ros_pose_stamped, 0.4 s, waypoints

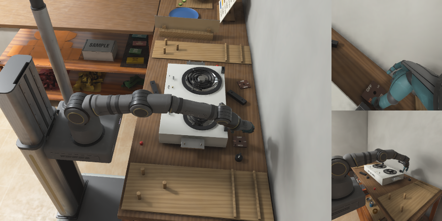R 735 65 76, 2 25 -97, 100 7 4, 46, tips 13 -1 103, 13 80 104, 5 37 62. Base. Camera 480 -794 1140, -6 67 -74, 100 9 0
pose: {position: {x: 0.7347, y: 0.0649, z: 0.0758}, orientation: {x: -0.676, y: -0.726, z: -0.098, w: 0.076}}
gripper: {position: 0.0464}
thumb: {thumb_x: 0.0126, thumb_y: -0.0010, thumb_z: 0.1028}
index: {index_x: 0.0131, index_y: 0.0795, index_z: 0.1035}
middle: {middle_x: 0.0050, middle_y: 0.0365, middle_z: 0.0621}
base: {forward: 0.0000, left: 0.0000, turn_left: 0.000}

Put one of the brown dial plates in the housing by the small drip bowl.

pose: {position: {x: 0.7352, y: 0.0641, z: 0.0030}, orientation: {x: -0.668, y: -0.736, z: -0.083, w: 0.064}}
thumb: {thumb_x: 0.0129, thumb_y: -0.0011, thumb_z: 0.1028}
index: {index_x: 0.0130, index_y: 0.0796, index_z: 0.1035}
middle: {middle_x: 0.0050, middle_y: 0.0368, middle_z: 0.0620}
base: {forward: 0.0000, left: 0.0001, turn_left: 0.000}
